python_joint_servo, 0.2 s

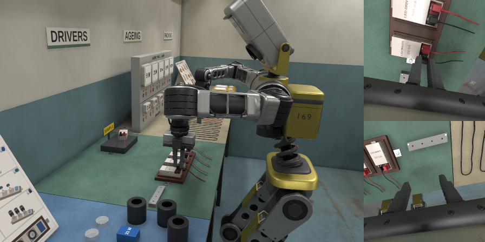R joints 98 65 -94 131 -85 90 65, 329 -231 152, 0 0 -100, 0 -100 0, 58. L joints 99 37 -113 120 88 -72 -8, 354 119 71, 0 0 -100, -100 0 0, 13. Torso joints 387. Base. Camera 148 1097 545, 19 -94 -29, -98 -21 4
right.servo_j([1.710, 1.139, -1.644, 2.282, -1.492, 1.575, 1.136])
right.gripper.move(0.058)
left.servo_j([1.728, 0.645, -1.968, 2.097, 1.529, -1.248, -0.137])
left.gripper.move(0.013)
torso.move(0.387)
base.move(0.000, 0.000, 0.000)

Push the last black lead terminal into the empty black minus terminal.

left.servo_j([1.713, 0.642, -1.975, 2.092, 1.511, -1.239, -0.134])
left.gripper.move(0.000)
